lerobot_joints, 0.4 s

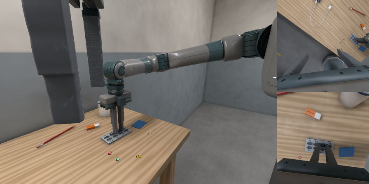R joints 77 28 -82 78 -102 90 -81, 704 -175 20, 0 0 -100, -76 -65 0, 21. L joints 105 24 -88 69 -80 102 -133, 718 167 291, 0 0 -100, 0 -100 0, 128. Torso joints 661. Camera 666 353 338, -10 -96 -27, -99 10 -1
{"right_j1.pos": 76.8, "right_j2.pos": 27.6, "right_j3.pos": -81.6, "right_j4.pos": 77.8, "right_j5.pos": -102.2, "right_j6.pos": 89.6, "right_j7.pos": -80.9, "right_grip.pos": 16, "left_j1.pos": 104.6, "left_j2.pos": 23.8, "left_j3.pos": -88.3, "left_j4.pos": 69.1, "left_j5.pos": -80.3, "left_j6.pos": 101.7, "left_j7.pos": -133.5, "left_grip.pos": 100, "t1.pos": 661.1}

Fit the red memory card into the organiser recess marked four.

{"right_j1.pos": 78.3, "right_j2.pos": 25.4, "right_j3.pos": -81.7, "right_j4.pos": 76.7, "right_j5.pos": -101.2, "right_j6.pos": 90.7, "right_j7.pos": -86.4, "right_grip.pos": 20, "left_j1.pos": 104.5, "left_j2.pos": 23.9, "left_j3.pos": -88.3, "left_j4.pos": 69.1, "left_j5.pos": -80.3, "left_j6.pos": 101.7, "left_j7.pos": -133.5, "left_grip.pos": 100, "t1.pos": 661.1}
